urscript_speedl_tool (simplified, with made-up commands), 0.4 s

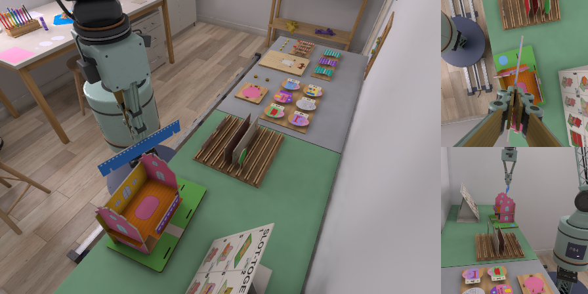R -195 433 449, 1 100 1, 69 0 -72, 3. Base. Camera 790, 1 73 68, 100 -2 0

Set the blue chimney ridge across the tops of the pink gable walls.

speedl(in_tool([-0.113, 0.039, 0.029, -0.01, 0.00, -0.81]), a=5)
rq_move(255)
set_base([0.000, 0.000, 0.000])
